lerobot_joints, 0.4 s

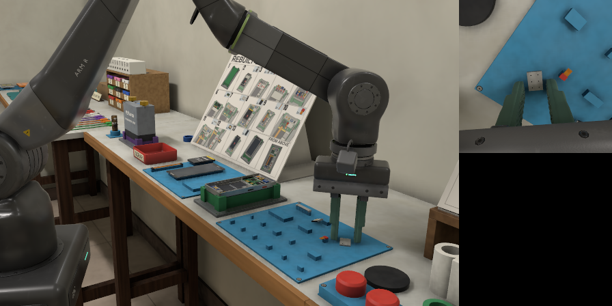R joints 8 47 70 0 63 105, 624 -148 15, 0 0 -100, -92 40 0, 25. Torso joints 345. Camera 340 -779 333, 14 95 -27, 99 -14 0
{"j1.pos": 8.4, "j2.pos": 47.2, "j3.pos": 70.2, "j4.pos": 0.1, "j5.pos": 62.6, "j6.pos": 105.2, "grip.pos": 23, "t1.pos": 345.4}

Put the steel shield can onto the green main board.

{"j1.pos": 8.3, "j2.pos": 47.5, "j3.pos": 70.5, "j4.pos": 0.1, "j5.pos": 62.1, "j6.pos": 105.2, "grip.pos": 13, "t1.pos": 345.4}
